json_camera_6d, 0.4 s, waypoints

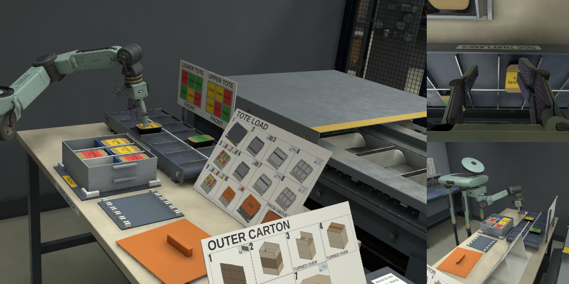R -268 -85 1891, 9 89 45, -56 -33 76, 68. Base. Camera 1549, 9 -94 -34
{"arm": {"position": [-0.268, -0.085, 1.891], "rotation": [-0.826, 0.317, -0.466, -0.557, -0.329, 0.763], "gripper": 0.068}, "base": [0.000, 0.000, 0.000]}

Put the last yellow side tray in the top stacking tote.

{"arm": {"position": [-0.269, -0.099, 1.946], "rotation": [-0.817, 0.362, -0.448, -0.562, -0.327, 0.760], "gripper": 0.068}, "base": [0.000, 0.000, 0.000]}
